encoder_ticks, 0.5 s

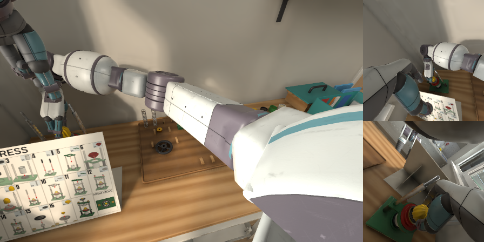R joints 100 25 -64 55 107 -102 -118, 840 -133 180, 15 21 -97, -82 58 0, 27, tips 22 25 153, 23 89 155, 9 56 78. L joints 140 19 -89 112 77 -91 92, 618 -133 455, 0 0 -100, -100 1 0, 46, tips 21 -12 153, 21 -103 155, 8 -54 93. Torso joints 453. Base. Head -52 42. Camera 181 -66 637, 46 -59 -66, -79 -62 0
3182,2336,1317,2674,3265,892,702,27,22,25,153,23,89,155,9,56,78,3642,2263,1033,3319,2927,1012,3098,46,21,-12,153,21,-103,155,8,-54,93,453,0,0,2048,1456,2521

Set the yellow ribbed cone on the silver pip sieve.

3179,2337,1316,2677,3259,896,701,12,24,40,150,24,75,152,9,56,78,3642,2263,1033,3319,2927,1012,3098,46,22,-12,153,21,-103,155,8,-54,92,453,0,0,2048,1457,2521
